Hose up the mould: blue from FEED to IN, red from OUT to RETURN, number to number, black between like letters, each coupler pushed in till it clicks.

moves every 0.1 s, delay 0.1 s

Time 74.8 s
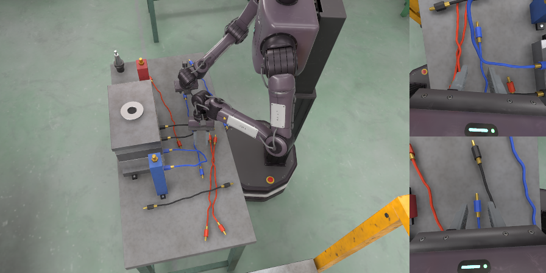C559 R474826515491591541598500522039e537770561 L496819431501590457400500499039e571767404

hold
R500507501
R500515500
R500519499500501500500
R500519500
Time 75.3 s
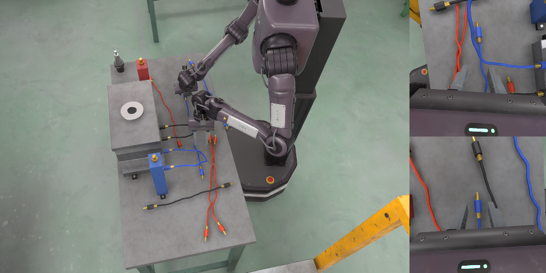C559 R473831514491591541598500521039e537771560 L496819431501590457400500499039e571767404

R501516500
R501512501
R501506501
hold
hold
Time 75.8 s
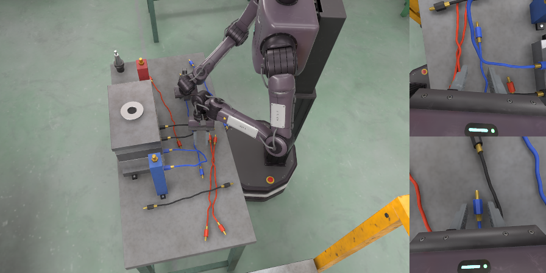C559 R473838514491591541598500521039e537771558 L496819431501590457400500499039e571767404

R501499501500500500462
hold
hold
hold
hold
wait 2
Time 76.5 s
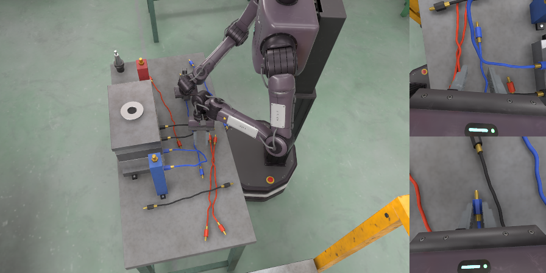C559 R473838514492591541598500521017e537771558 L496819431501590457400500499039e571767404

hold
R499495506500497501500 L500501501500498500500
R497490515500493501500 L499503503500496500500
R494490528500488500500 L499506506500495500500
R492492538500483500500 L499509507500495500500
R491494543500480500500 L498511508500496501500
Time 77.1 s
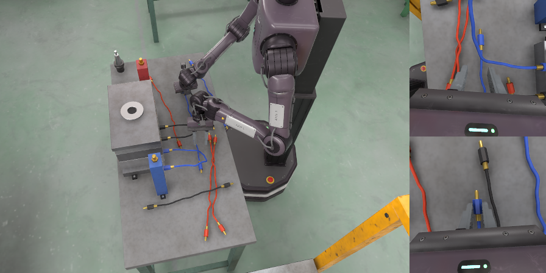C559 R471834523485591540594500534017e539771565 L495821432503590457400500493039e569768406

R490496544500480500500 L498511508500498501500
R492496537500484500500 L498509506500499500500
R495495526500488500500 L499506504
R497497513501493500500 L500503502
hold
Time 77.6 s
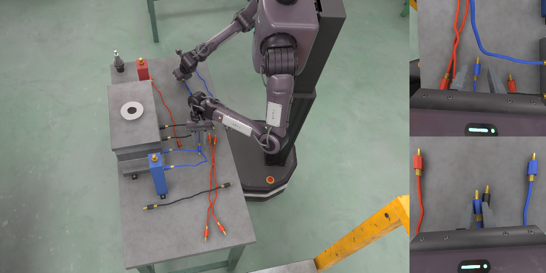C559 R466832542474591533579500561017e549769580 L494826436505590457401500490039e566769408

hold
hold
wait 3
L501499499
hold
hold
